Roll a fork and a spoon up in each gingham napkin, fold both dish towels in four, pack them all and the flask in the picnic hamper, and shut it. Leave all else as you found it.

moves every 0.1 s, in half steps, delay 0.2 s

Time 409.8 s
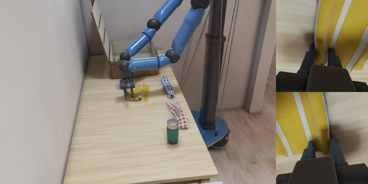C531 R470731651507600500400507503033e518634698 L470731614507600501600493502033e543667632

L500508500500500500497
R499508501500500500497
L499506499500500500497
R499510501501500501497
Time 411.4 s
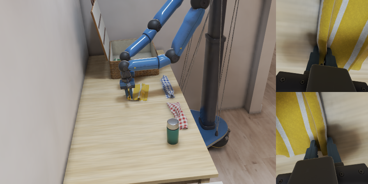C531 R470731651507600500400507503026e519637699 L471731614507600500600493502016e544667632

L500508500500500500497
hold
hold
R501510501
hold
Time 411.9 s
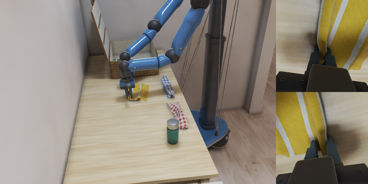C531 R470731651507600500400507503024e519637699 L470731614507600500600493502015e544667633

hold
R501508501500500500490 L500508500500500500493
R501508501500500500490 L500508500500500500493
R501508501500500500490 L500506500501500499493
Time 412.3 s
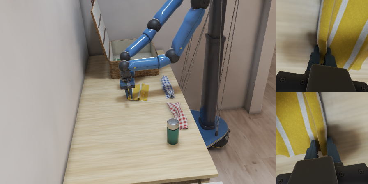C531 R470731651507600500400507503024e519636699 L470731614507600500600493502015e544667633

L500508500
hold
R503510503500500500492 L501508499500500500495
R503510503500500500492 L501508499500500500495
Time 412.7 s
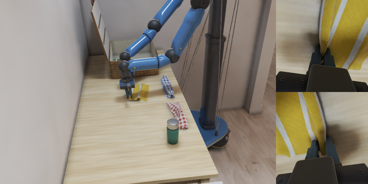C531 R470731651507600500400507503016e519637699 L470731614507600500600493502010e543667632

R503510503501500499493 L500508500500500500495
R503510503501500499493
R504510504501500499493
hold
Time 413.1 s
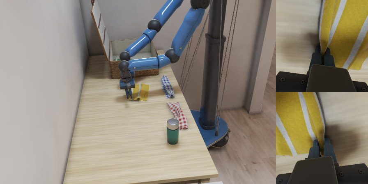C531 R470731651507600500400507503013e519637699 L470731614507600500600493501007e543667632

hold
hold
R504498502501498504500 L503494500500500503500
R506486503501498507500 L504480499501498507500
